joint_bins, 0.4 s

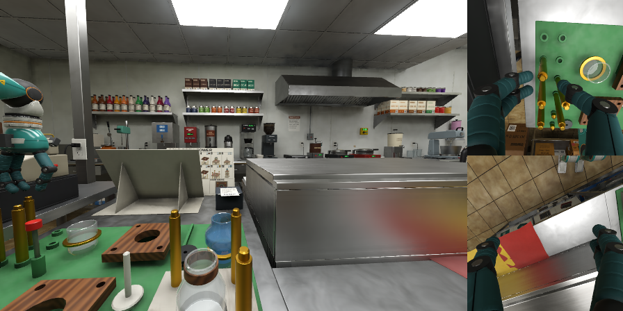R joints 103 89 -62 107 116 -109 -43, 377 -321 360, 0 0 -100, 0 100 0, 126, tips 0 -75 146, 12 74 147, -12 74 147. L joints 87 97 -93 60 -68 82 -88, 399 665 177, 0 -1 -100, 38 -93 1, 34, tips 0 26 145, 12 -25 147, -12 -25 147. Torso joints 480. Base. Head 19 4. Camera 195 30 282, 94 33 -7, 33 -95 0

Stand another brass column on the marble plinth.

128 128 128 128 128 128 128 255 128 128 128 128 128 128 128 128 128 124 129 127 131 130 123 129 68 128 128 128 128 128 128 128 128 128 128 128 128 128 128 128
